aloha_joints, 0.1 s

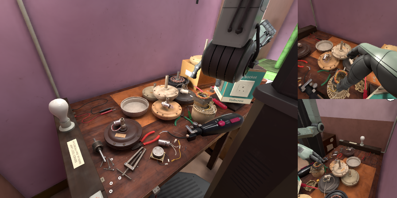R joints 68 -12 115 41 -113 -60, 274 -139 207, -13 37 -92, 97 23 -5, 110, tips 19 -8 149, 31 121 150, 8 121 150, -13 48 79. Torso joints 827. Camera -169 356 470, 77 -34 -54, -40 -92 2
[1.187, -0.214, 2.012, 0.719, -1.970, -1.039, 0.95, 0.019, -0.008, 0.149, 0.031, 0.121, 0.150, 0.008, 0.121, 0.150, -0.013, 0.048, 0.079, 0.827]

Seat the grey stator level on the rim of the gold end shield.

[1.186, -0.209, 2.018, 0.726, -1.980, -1.027, 0.94, 0.019, -0.008, 0.149, 0.031, 0.119, 0.150, 0.008, 0.120, 0.150, -0.013, 0.048, 0.080, 0.827]
